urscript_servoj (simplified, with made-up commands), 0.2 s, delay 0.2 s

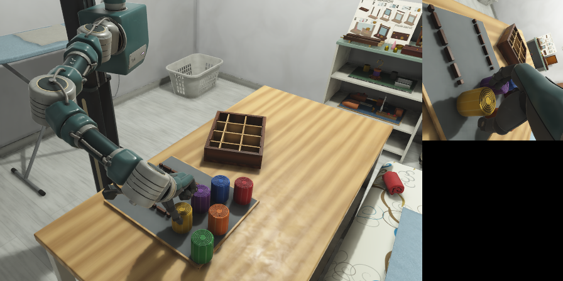R joints 77 76 -90 57 139 -88 -132, 471 -493 81, 30 14 -95, -19 98 8, 63, tips 15 8 124, 24 85 125, 6 86 125, -10 40 66, -21 39 59. Torso joints 634. Base. Camera 688 -1043 689, -21 80 -56, 96 28 4
servoj([1.3432, 1.3308, -1.5732, 0.9944, 2.4197, -1.5360, -2.3086])
rq_move(88)
set_thumb([0.015, 0.008, 0.124])
set_index([0.024, 0.085, 0.125])
set_middle([0.006, 0.086, 0.125])
set_ring([-0.010, 0.040, 0.066])
set_little([-0.021, 0.039, 0.059])
set_torso([0.634])
set_base([0.000, 0.000, 0.0000])

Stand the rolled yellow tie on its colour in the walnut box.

servoj([1.3082, 1.3205, -1.5741, 0.9791, 2.4333, -1.5168, -2.3370])
rq_move(89)
set_index([0.024, 0.086, 0.125])
set_ring([-0.010, 0.040, 0.065])
set_base([0.000, 0.000, 0.0002])
